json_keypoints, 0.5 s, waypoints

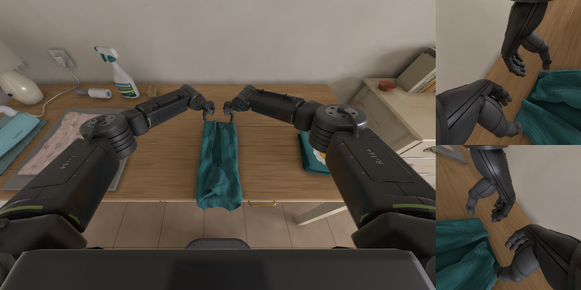R 677 -54 864, 0 0 -100, 91 40 0, 40, tips 13 13 104, 17 66 105, 3 66 105, -11 66 102, -23 67 92. L 681 43 863, 0 0 -100, -88 47 0, 40, tips 13 -13 104, 18 -66 105, 4 -66 106, -10 -66 102, -23 -68 92. Base. Head 0 54. Camera 128 0 1403, 58 0 -82, 0 -100 0
{"right": {"points": [676.7, -54.6, 983.9, 649.4, -66.6, 863.9, 704.3, -42.4, 864.0], "thumb": [12.6, 13.1, 104.5], "index": [17.3, 65.5, 105.0], "middle": [3.1, 65.9, 105.1], "ring": [-10.6, 66.0, 102.3], "little": [-23.3, 67.3, 91.8]}, "left": {"points": [681.0, 43.2, 983.3, 654.4, 57.4, 863.3, 707.5, 29.0, 863.3], "thumb": [12.6, -13.0, 104.4], "index": [17.9, -65.8, 105.3], "middle": [3.8, -65.9, 105.5], "ring": [-10.2, -66.4, 102.3], "little": [-23.3, -68.0, 91.8]}, "base": [0.0, 0.0, 0.000], "head": [-0.002, 0.950]}

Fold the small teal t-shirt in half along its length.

{"right": {"points": [686.8, -56.3, 941.0, 658.8, -68.4, 821.2, 714.4, -45.6, 820.9], "thumb": [12.7, 12.9, 104.5], "index": [17.2, 65.6, 105.0], "little": [-22.5, 67.3, 91.6]}, "left": {"points": [696.5, 36.6, 941.3, 669.7, 51.1, 821.4, 722.3, 21.8, 821.2], "thumb": [12.9, -12.5, 103.9], "ring": [-10.2, -66.2, 102.3], "little": [-23.5, -68.3, 91.5]}}
